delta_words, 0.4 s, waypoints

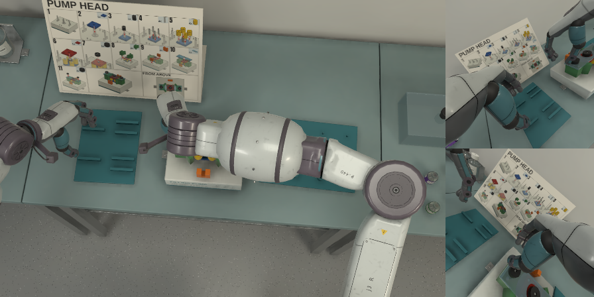R -120 1296 499, 0 100 0, -23 0 97, 35, tips 35 31 153, 34 86 154, 9 86 154. L -356 1282 460, 20 98 -7, -32 0 -95, 66, tips 21 -14 154, 34 -101 155, 9 -101 155. Base. Camera 1437, 1 95 32, 100 -1 0

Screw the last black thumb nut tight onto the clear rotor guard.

R right 22 near 20 tipaway 0 open 1t482499500i500500500 L right 2 tipaway 0 close 1t500500500i500500500m500500500 B500500499
